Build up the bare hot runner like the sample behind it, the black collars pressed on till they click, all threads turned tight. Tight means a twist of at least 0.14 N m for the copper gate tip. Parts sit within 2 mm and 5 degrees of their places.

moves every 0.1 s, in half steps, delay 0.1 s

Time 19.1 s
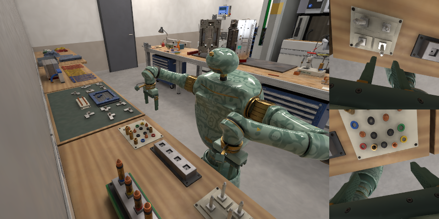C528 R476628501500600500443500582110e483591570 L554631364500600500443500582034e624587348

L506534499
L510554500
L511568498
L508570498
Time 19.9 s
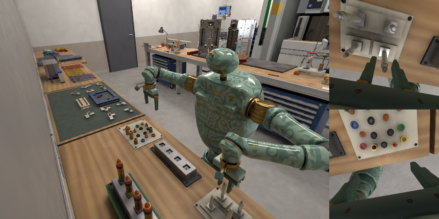C528 R476628501500600500443500582110e483591571 L556651363500600500443500582034e627596347

L500510500
hold
hold
L502498501500500500466
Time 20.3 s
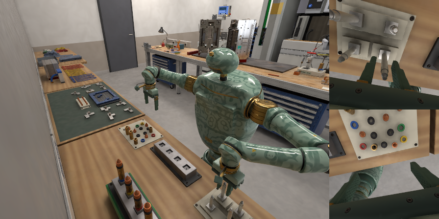C528 R476628501500600500443500582110e483591571 L556655363500600500443500582034e627597347

hold
hold
L500500500
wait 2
L500480500
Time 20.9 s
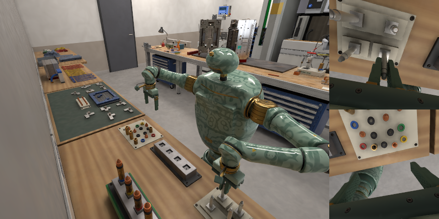C528 R476628501500600500443500582110e483591570 L556655363500600500443500582013e627597347

L497460505
L477448530
L456448557
L440462575
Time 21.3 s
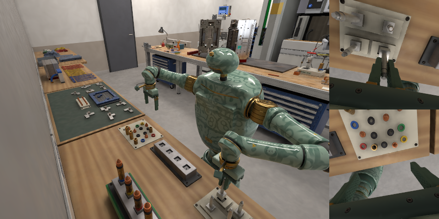C528 R476628501500600500443500582110e483591570 L554648366500600500443500582013e624595347

L433476583
L431482586500500500500
L430484587
L430486587
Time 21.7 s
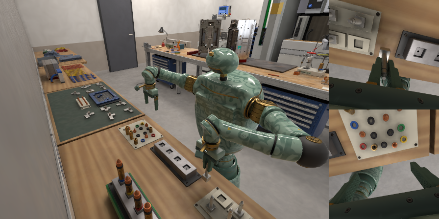C528 R476628501500600500443500582110e483591570 L538642385501600500443501582013e598587349

L428488589
L428488589
L430490587
L428490589
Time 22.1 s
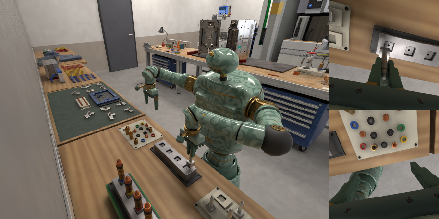C528 R476628501500600500443500582110e483591570 L525640402501600500443500582013e581583356

L427490588499500502500
L427488588e415492573
L428490589
L430490587
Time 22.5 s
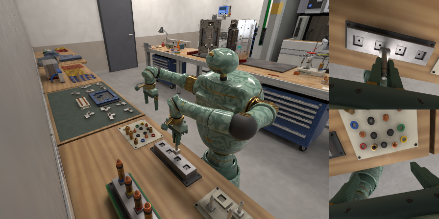C528 R476628501500600500443500582110e483591570 L510638422501600499443501582013e561580371

L429488585
L442490569
L459494549
L478496524
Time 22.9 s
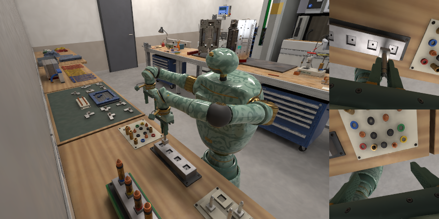C528 R476628501500600500443500582110e483591570 L496636439501600499443501582013e547579389

L493496507
hold
hold
hold
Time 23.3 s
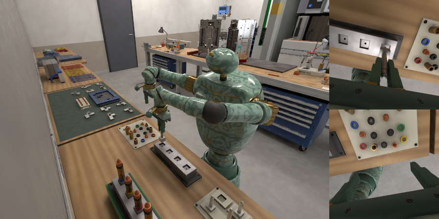C528 R476628501500600500443500582110e483591570 L493636443500600500443500582013e545579393

hold
hold
L501496498
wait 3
L502516504
L500534507
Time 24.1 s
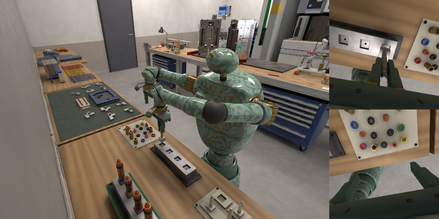C528 R476628501501600500443500582110e483591570 L493636442500600500443500582013e546579392

L500538507
L501534503
L502528501
L503520499
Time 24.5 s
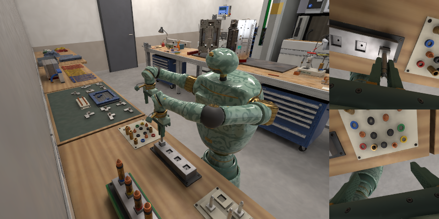C528 R476628501501600500443500582110e483591570 L493644444500600500443500582013e544583393

L502512501
L502506501500500500521
hold
hold
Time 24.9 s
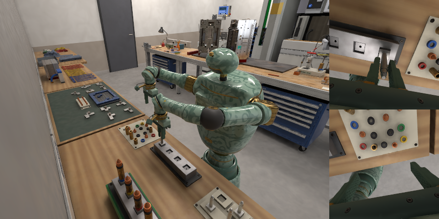C528 R476628501500600500443500582110e483591570 L493647444500600500443500582033e544586392

hold
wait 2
L500476500e503492499
L501450498e504478501
L506426492
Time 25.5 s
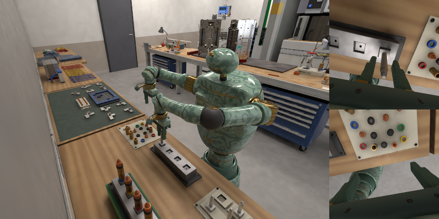C528 R476628501501600500443500582110e483591570 L493645444500600500443500582034e544585392

L514420480
L530454450
L546498420
L553518406
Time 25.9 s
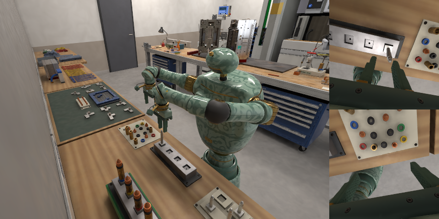C528 R476628502501600500443500582110e483591570 L496632438500600500443500582034e549577388

L556520402
L554518404e568520420
L555516404e570524427
L554516404
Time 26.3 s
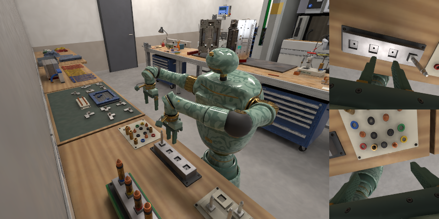C528 R476628501501600500443500582110e483591571 L507635418500600500443500582034e562579370

L556516402
L557516403501500498500
L556516405
L554516404
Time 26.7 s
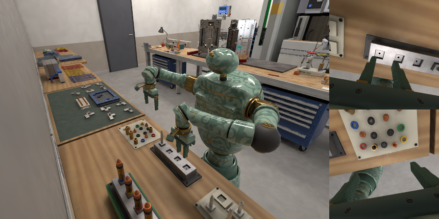C528 R476628501501600500443500582110e483591570 L518638397500600500443500582034e579584356

L553516406
L553514406
L553514406
L554514404
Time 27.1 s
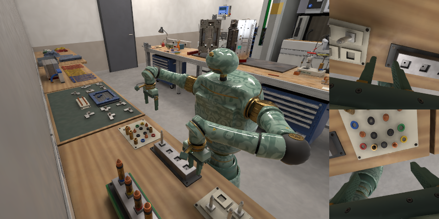C528 R476628501501600500443500582110e483591570 L529642376500600501443500582034e597589349

L552514407
L542512425
L529508447
L514504473
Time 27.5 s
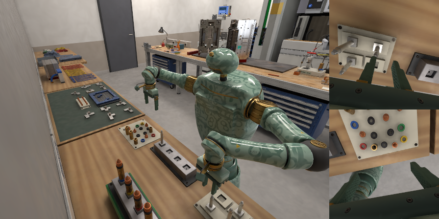C528 R476628501500600500443500582110e483591570 L540645356500600501443500582034e612593347

hold
hold
L502498501
L502500501
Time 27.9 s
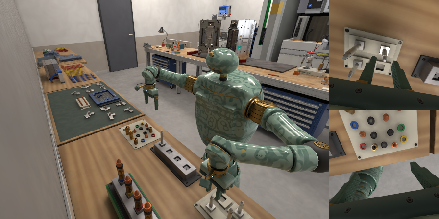C528 R476628501500600500443500582110e483591570 L541645353501600500443500582034e613594346

L501514503
L501530506
L502544504
L502554501
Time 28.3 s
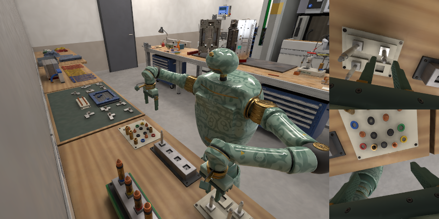C528 R476628501500600500443500582110e483591570 L541650353501600500443500582034e614595346

L502550501501500503500
L500538500
L500520500
L502508501
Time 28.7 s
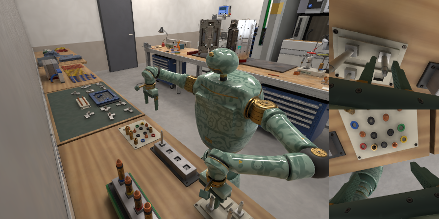C528 R476628501500600500443500582110e483591570 L542660353500600500443500582034e614600346

L502502501
hold
hold
L500500500500500500466
hold
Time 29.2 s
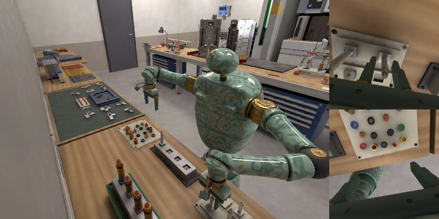C528 R476628501500600500443500582110e483591570 L542660353500600500443500582034e614600346

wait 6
L501498503
hold
hold
hold
L502480501
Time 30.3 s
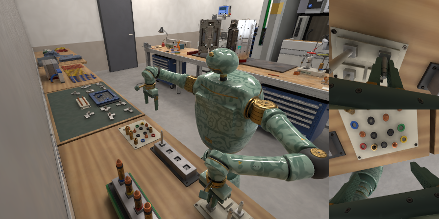C528 R476628501500600500443500582110e483591570 L542661354500600500443500582013e614600346

L498462506
L483452532
L469452562
L457462582498500499500
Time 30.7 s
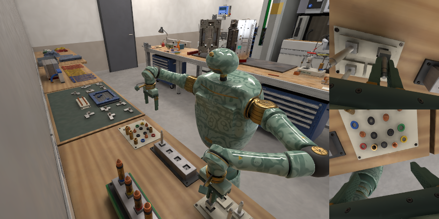C528 R476628501500600500443500582110e483591570 L540654356499600500443499582013e613598346

L453476592
L451484595
L451484595e419488519
L450486597
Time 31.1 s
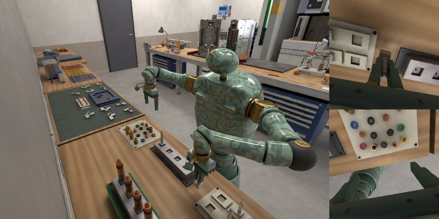C528 R476628501500600500443500582110e483591570 L530649375500600499443501582013e598593348

L451488595
L451490595
L451490595500500500500
L448490596
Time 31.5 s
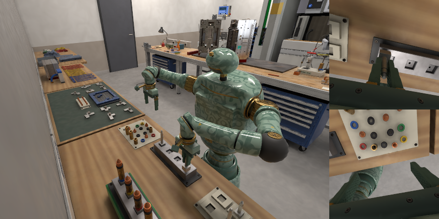C528 R476628501500600500443500582110e483591570 L520646396500600500443500582013e580589355

L450492597
L451492595
L452492591e432496563
L460492575e444502556
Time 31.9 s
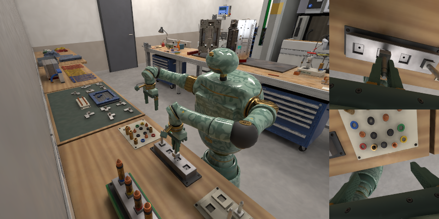C528 R476628501500600500443500582110e483591570 L508645420501600500443501582013e558585371

L472494554e465498539
L486494527
hold
hold
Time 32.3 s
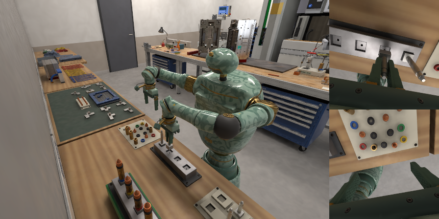C528 R476628501500600500443500582110e483591570 L503644429500600500443500582013e553585377

hold
L500512500
L500526500
L500528500
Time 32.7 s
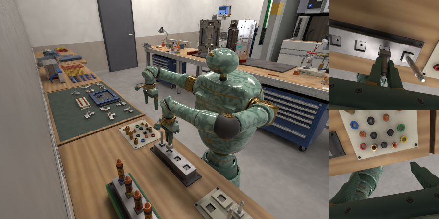C528 R476628501500600500443500582110e483591570 L503645429500600500443500582013e553586377

L503524499
L503520499
L502516501
L502516501
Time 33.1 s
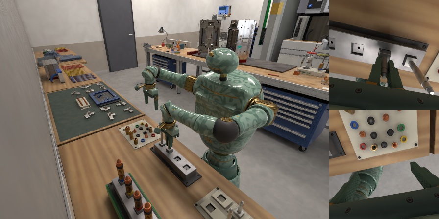C528 R476628501500600500443500582110e483591570 L503650429500600500443500582013e553589377

L502508501500500500521
hold
hold
L500498500
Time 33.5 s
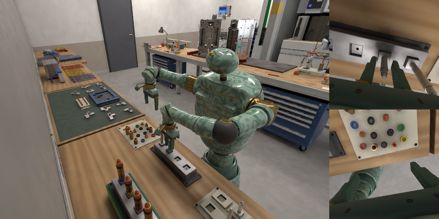C528 R476628501500600500443500582110e483591570 L503653429500600500443500582034e553591377

hold
hold
L500476500
L501450498
L507426493
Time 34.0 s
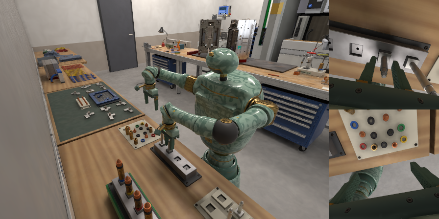C528 R476628501501600500443500582110e483591570 L503651429500600500443500582034e553589377

L517418483
L538452456e542476461
L559496429
L569516414501500498500
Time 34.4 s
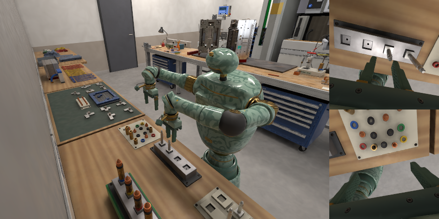C528 R476628502501600500443500582110e483591570 L506637425499600500443500582034e558580373

L573514412
L574510415
L572510414
L572510414e600526450
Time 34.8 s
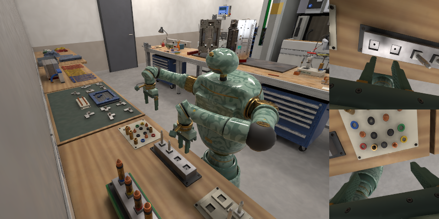C528 R476628501501600500443500582110e483591570 L521640406499600500443499582034e576583358

L573510412
L573510412
L572510414
L572510414
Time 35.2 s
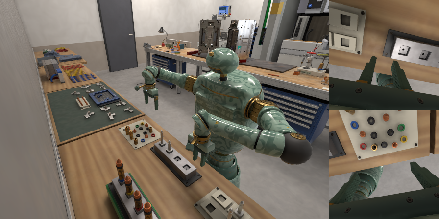C528 R476628501501600500443500582110e483591571 L536641387499600500443500582034e598588349

L572510411501500498500
L572510411
L570510413
L570510413
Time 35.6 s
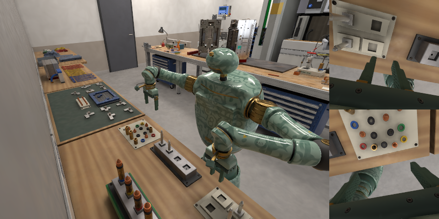C528 R476628501501600500443500582110e483591571 L551643368500600501443499582034e621593347

L568510416
L558508431497500501500
L541506451
L523502474
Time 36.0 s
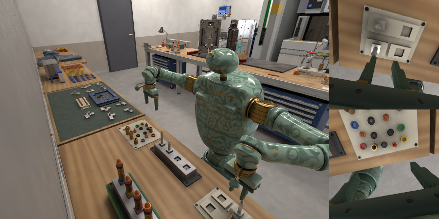C528 R476628501501600500443500582110e483591571 L565645350500600500443500582034e637596350

hold
hold
hold
L501514498
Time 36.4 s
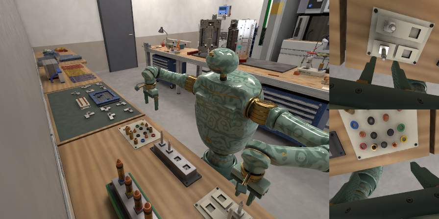C528 R476628501500600500443500582110e483591570 L567645347500600500443500582034e640597351

L499532497
L499548497
L500554500
L502548501
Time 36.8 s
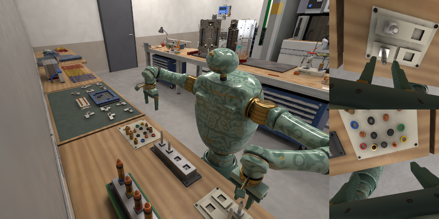C528 R476628501500600500443500582110e483591570 L567652346500600500443500582034e640598351

L502538501
L502524501
L500510500
hold
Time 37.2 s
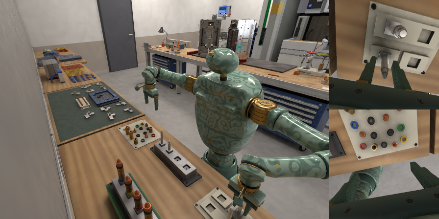C528 R476628501500600500443500582110e483591570 L567660347500600500443500582034e640600351

hold
L502498501500500500466
hold
hold
hold
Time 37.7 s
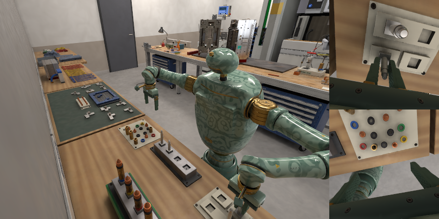C528 R476628501500600500443500582110e483591570 L567661347500600500443500582013e640600351

hold
hold
L500480500
L497462505
L478452528
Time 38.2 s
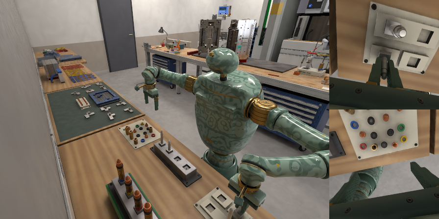C528 R476628501500600500443500582110e483591570 L567658347500600500443500582013e640600351

L457452555
L439466574
L433482583
L431488586e410484486
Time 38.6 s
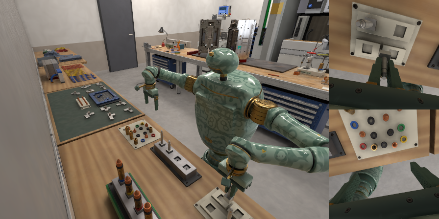C528 R476628501500600500443500582110e483591570 L557650359500600499443501582013e631598348

L431488586e402476493
L431488586e398478500
L430488587
L430490587
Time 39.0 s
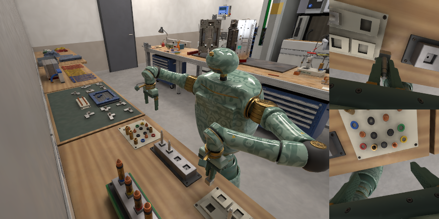C528 R476628501500600500443500582110e483591570 L542648378500600499443500582013e611593347

L429488585500500500500
L431488586
L431488586
L429488585
